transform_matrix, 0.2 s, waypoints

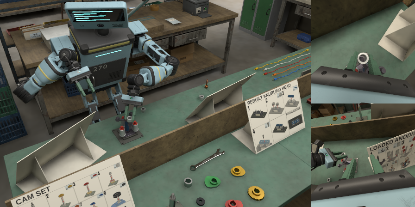R 480 -251 335, 70 15 -70, 21 -98 0, 42. L 569 -76 156, 46 -45 -77, -70 -72 0, 30. Base. Camera 1640 -552 1130, -69 41 -60, 51 86 0
right matrix: 0.688 0.208 0.696 0.480 0.146 -0.978 0.147 -0.251 0.711 0.001 -0.703 0.335; gripper: 0.042
left matrix: 0.550 -0.697 0.461 0.569 -0.535 -0.717 -0.447 -0.076 0.642 0.000 -0.767 0.156; gripper: 0.030
base: 0.000 0.000 0.000

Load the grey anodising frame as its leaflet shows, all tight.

right matrix: 0.688 0.208 0.696 0.480 0.147 -0.978 0.147 -0.251 0.711 0.001 -0.703 0.335
left matrix: 0.550 -0.697 0.461 0.569 -0.534 -0.717 -0.447 -0.076 0.642 -0.001 -0.767 0.150; gripper: 0.000
